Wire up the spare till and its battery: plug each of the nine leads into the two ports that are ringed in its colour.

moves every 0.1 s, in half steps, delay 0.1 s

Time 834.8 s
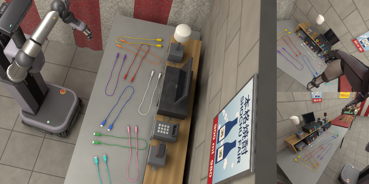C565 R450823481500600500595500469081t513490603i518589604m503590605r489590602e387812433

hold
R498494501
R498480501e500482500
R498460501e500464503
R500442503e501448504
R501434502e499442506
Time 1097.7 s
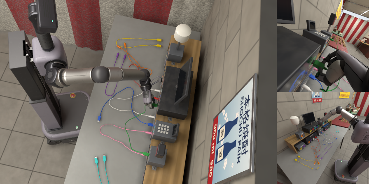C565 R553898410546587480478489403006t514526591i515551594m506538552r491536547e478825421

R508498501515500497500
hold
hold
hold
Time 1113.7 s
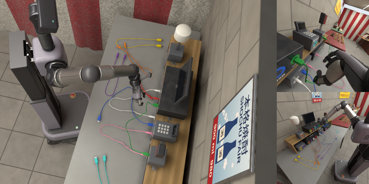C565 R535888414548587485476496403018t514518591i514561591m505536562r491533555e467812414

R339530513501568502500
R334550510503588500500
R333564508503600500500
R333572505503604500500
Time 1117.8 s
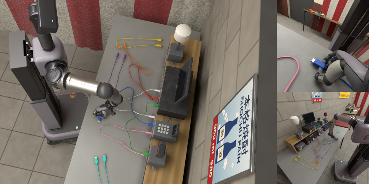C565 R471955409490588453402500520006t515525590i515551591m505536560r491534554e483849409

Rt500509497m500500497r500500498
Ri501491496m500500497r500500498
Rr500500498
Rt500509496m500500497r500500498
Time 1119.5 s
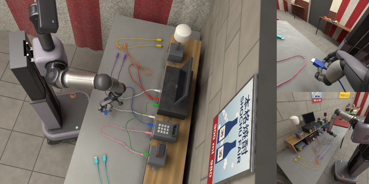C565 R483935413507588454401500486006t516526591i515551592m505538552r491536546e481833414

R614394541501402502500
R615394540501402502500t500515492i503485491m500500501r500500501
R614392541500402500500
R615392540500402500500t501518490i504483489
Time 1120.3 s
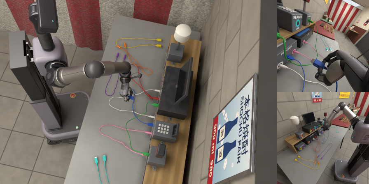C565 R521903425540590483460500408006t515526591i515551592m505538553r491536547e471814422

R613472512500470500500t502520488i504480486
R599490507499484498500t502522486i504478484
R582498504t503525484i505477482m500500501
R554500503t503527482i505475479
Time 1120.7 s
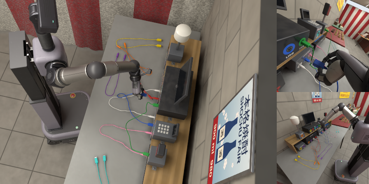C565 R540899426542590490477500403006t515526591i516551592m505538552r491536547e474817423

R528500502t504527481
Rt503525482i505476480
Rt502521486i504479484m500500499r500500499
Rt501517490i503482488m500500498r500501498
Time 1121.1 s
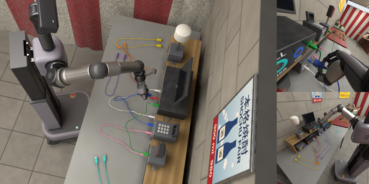C565 R544899426543590490478500402006t515526591i516551592m505538553r491536547e475820424

Rt501513493i502486491r500501499
R501498502
R516496498501504502500i502485491m500500501r500500501
R534496495501508504500
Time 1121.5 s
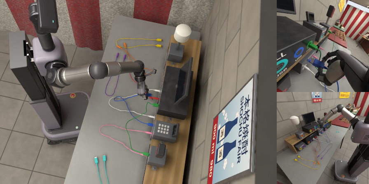C565 R544899426543590490478500402006t515526590i518551592m505538551r491537546e475820424

R549496492502510506500
R551498492502510506500
R536498496t502516492i503484490
R519498499t503519489i504482487r500499500
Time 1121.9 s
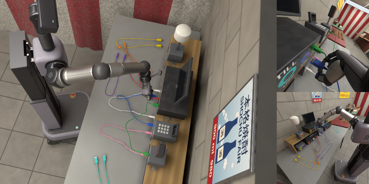C565 R551899425539591489473500404006t514526591i515550592m505538552r491537547e478824425

R506498501500502500500t502515493i503485491
Rt502514493
hold
R498498501
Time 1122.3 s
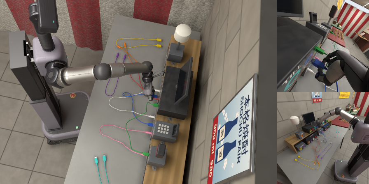C565 R553899425539591488472500404006t514526591i515550592m505538552r491536547e480827426

hold
hold
hold
hold
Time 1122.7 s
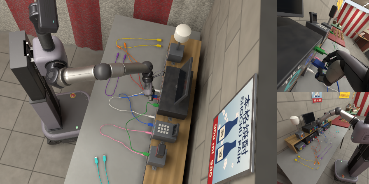C565 R553899425539591488472500404006t515526591i515550592m505538552r491536547e480827426

R504498499496494501500
R513498498491490501500
R518498497491490501500
R517498500
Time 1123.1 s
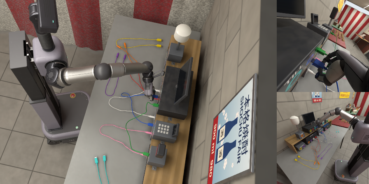C565 R554899424539591487475498403006t515525591i515550592m505538552r491536547e480827427

R511496502
hold
Rt502517491i503483489
Rt503520488i504481486
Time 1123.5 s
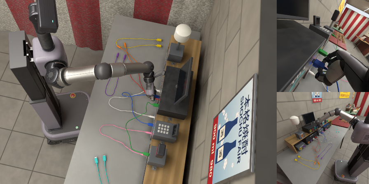C565 R555899424539591487476496403006t514526591i515550592m505538552r491536547e481829428

Rt504522486i505479483
Rt504525484i505477481
Rt504527482i506475479
Rt504528480i506475478
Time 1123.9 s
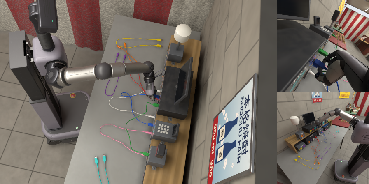C565 R556899424539591487476496403006t515526591i515550592m505538552r491536547e481829428

Rt504528479
hold
hold
hold
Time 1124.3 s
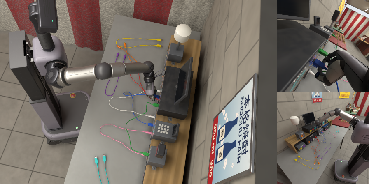C565 R556899424539591487477496403006t515526591i515550592m505538552r491536547e481829428

R507498500
R513498501
R520496503
R522496504
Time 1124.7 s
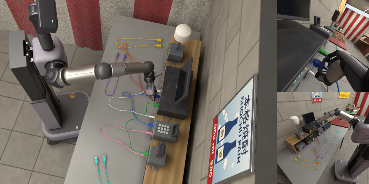C565 R556899424538591486476496403006t515526591i515551592m505538552r491536547e481829428

R521496502
hold
hold
hold
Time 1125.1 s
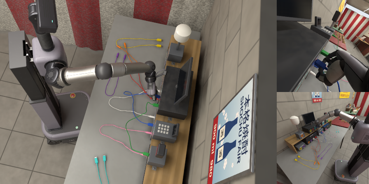C565 R558899424538591486476495403005t513527591i515551592m505538552r491536547e482831429

R510498503
hold
hold
hold
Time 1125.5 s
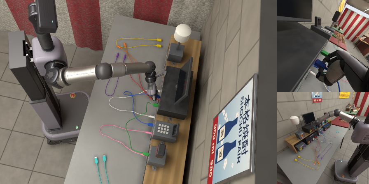C565 R558899424538591486476495403005t513527591i515551592m505538552r491536547e482832429

hold
hold
R512498499
R515500497
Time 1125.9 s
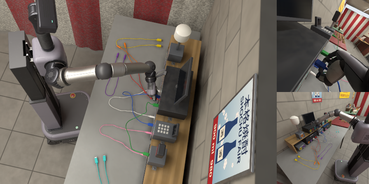C565 R558899424538591486476495403005t513527591i515551592m505538552r491536547e482832429

R514502495
hold
hold
R513500498
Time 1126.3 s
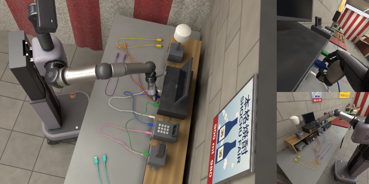C565 R558899424539591486476495403005t512527590i515552592m505538552r491536547e482832429

hold
hold
hold
Rt508526481i507473477
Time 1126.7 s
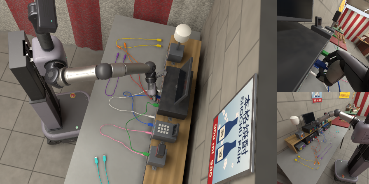C565 R558899424539591486476495403005t512528590i515552592m505538552r491536547e482832429

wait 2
R503498500
R496498501
R494498502
hold
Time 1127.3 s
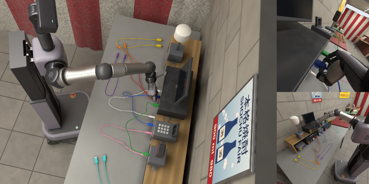C565 R558899424539591487477496403005t512527590i515552592m505538552r491536547e482831429

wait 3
Rt505521487i505478484
Rt502508497i502491496
Rt500499500i500501500
Rt500498500i500502500
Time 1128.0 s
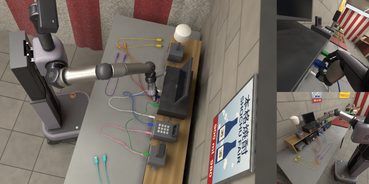C565 R558899424539591487477496403005t513527591i515551592m505538552r491536547e482831428

Rt500497500i499504500
Rt500496500i499504500
Rt500491500i499508499m500499504r500499504
Rt500493500i499506499m500499505
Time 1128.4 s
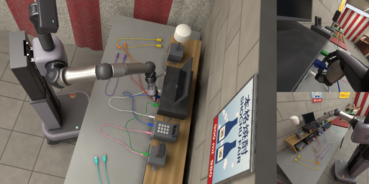C565 R558899424539591487476496403010t513524591i515555593m505538552r491536547e482831428

Rt500496500m500498507r500500505
Rm500499506r500499505
R495494504t501501500m500500505
R486480505r500499503
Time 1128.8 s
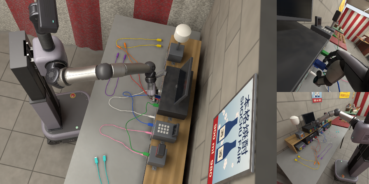C565 R558899424539591487476496403019t513517591i514561592m505536560r491535553e482831428

R473466507
R447456512e469440488
R422452515r500500501
R398452520
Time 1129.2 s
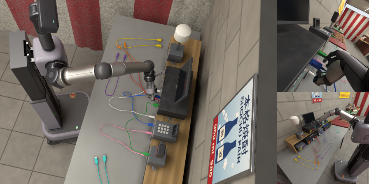C565 R554894425539591487477496403018t514518591i514561592m505537562r491534555e478823427

R382454522
R374460525
R374464525
R389476521
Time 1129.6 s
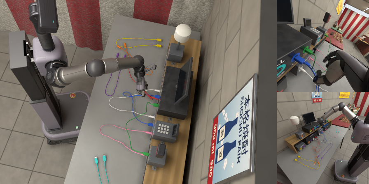C565 R539888428539591487477496403018t514518591i514561592m505537562r491534556e471813424

R411486518
R441494511
hold
hold
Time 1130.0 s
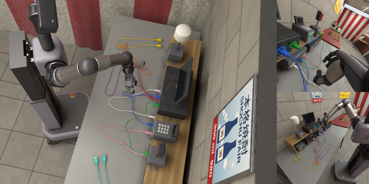C565 R524886431539591487477496403018t514518591i514561592m505537562r491534556e464806421

hold
hold
hold
B501500496
B506498485
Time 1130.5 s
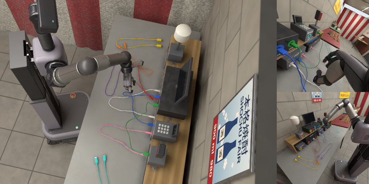C565 R522886431539591487476496403018t514518591i514561592m505537562r491534556e463806421

B512496469
B517494453
B521493441
B524492433
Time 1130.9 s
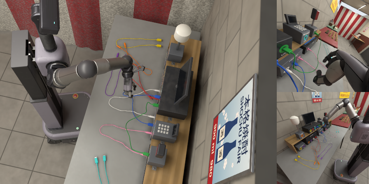C565 R523885417537591483466496406018t514518591i514561592m505537562r491534556e464806412

B526492429
B525492430
B523492436
B519493446
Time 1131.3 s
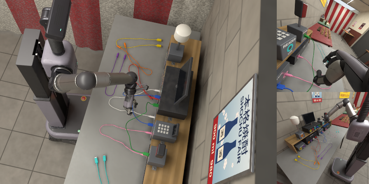C565 R523886393533591476450496413018t514518591i514561592m505537562r491534556e463806400

B515495459
B509497475
B503499490
hold
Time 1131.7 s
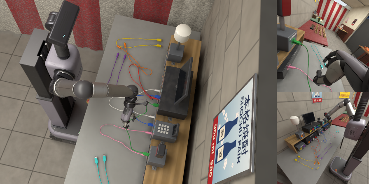C565 R519886375530591472439496421018t514518591i514561592m505537562r491534556e460806390

hold
hold
hold
R484508482500480500500
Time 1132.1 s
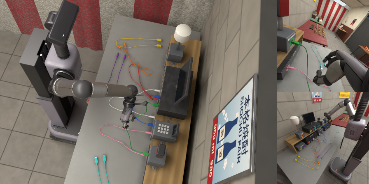C565 R518885376530591472439496421018t514518591i514561592m505537562r491534556e460806390

R465518459499456498500
R437530424499424496500
R420542405499402496500
R420546410499400496500
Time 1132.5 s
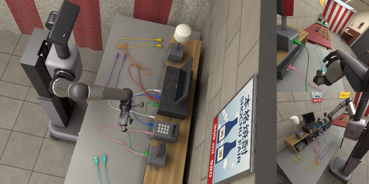C565 R514888368537591479460495408018t514518591i514561592m505537562r491534556e447804381

R431546429498408497500e379492457
R445538441495420496500e437468522
R450532445493428498500e475458550
R450530445493436498500e489470540
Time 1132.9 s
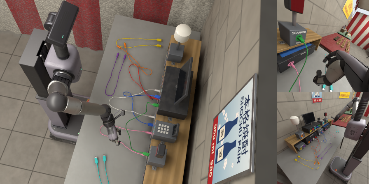C565 R504894357545589497503495400018t514518591i514561592m505537562r491534556e433803375

R446530446494440499500e490492510
R446532446494442499500e488506487
R448532449494444499500e483518470
R451536454493442498500e479530454
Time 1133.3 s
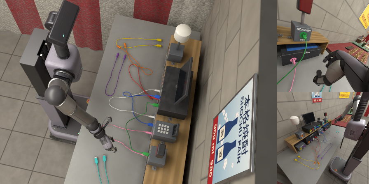C565 R496899347546588510539490408018t514518591i514561592m505537562r491534556e430801378

R459554461492432496500e470556428
R466576463494422495500e481580410
R472596466496412495500e518598410
R476610470501402504500e558610420
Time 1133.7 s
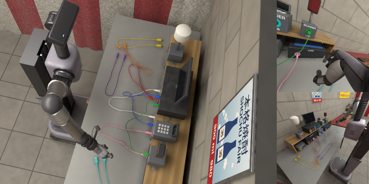C565 R490906341544588520564486424018t514518591i514561592m505537562r491534556e427807370

R480618475505392514500e587624432
R480622480509392523500e591638441
R477626479510398527500
R474618477509420526500
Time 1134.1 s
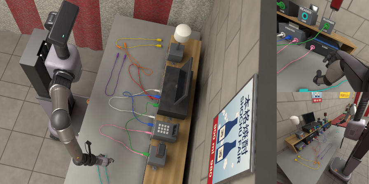C565 R487923337525588540594488468018t514518591i514561592m505537562r491534556e438825358

R475602479506450518500
R479574485
R487544492
hold
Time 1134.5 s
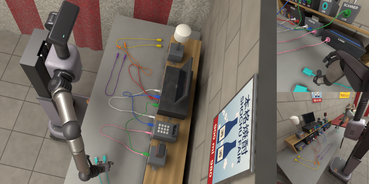C565 R483940334499587549600500502018t514518591i514561592m505537562r491534556e446845353

hold
hold
hold
hold
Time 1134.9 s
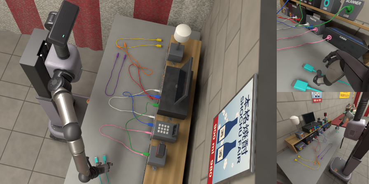C565 R482943333498587549600500503018t514518591i514561592m505537562r491534556e446848353

R498514514499494498500
R497530527499490498500
R498550538499486498500e503534498
R498560541499486498500
R498558534
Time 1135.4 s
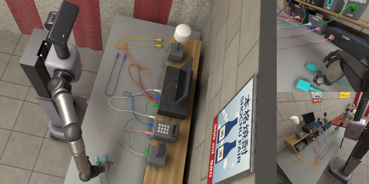C565 R482946336497588548600500507018t514518591i514561592m505537562r491534556e447850353

R498548524
R499532513500498500500
hold
Rt499505500i501495500
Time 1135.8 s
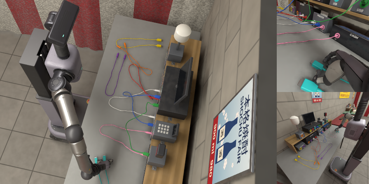C565 R483954340495588548599499512018t516519590i514561592m505537562r491534556e448856353

Rt499505500
hold
R500502503i500496500
Ri500496500
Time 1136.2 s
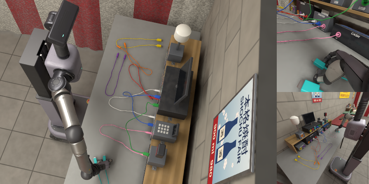C565 R482955340495588548599499512013t516521590i515556591m505537562r491534556e448857353

Rt498500500i500496500
Rt498497500i500496500
Ri500496500
Ri500496501
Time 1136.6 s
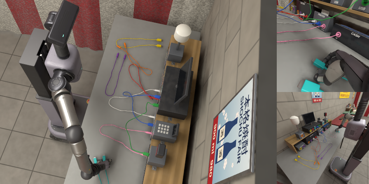C565 R482955340495588548599499512010t515522590i515552591m505537562r491534556e448857353

Ri501496501
Ri501496501
Ri501495500
Rt499501500i500499499
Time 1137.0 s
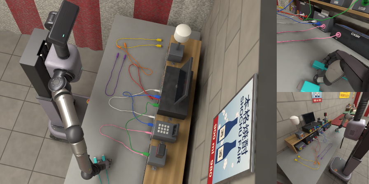C565 R482955341495588548599499512010t515520590i516548592m505537562r491534556e448857353

Rt499505499i500495497m500500499r500500498
Rt500509498i501492495m500500497
Rt500510498r500500497
Rt500509497i502490495m500500497
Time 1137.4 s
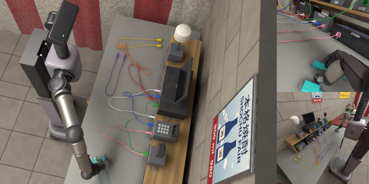C565 R482955340495588548599499512008t515522590i515548591m505537561r491534554e448857353

Rm500500497r500500498
Rr500500498
hold
Rt499508496m500500497r500500498
hold
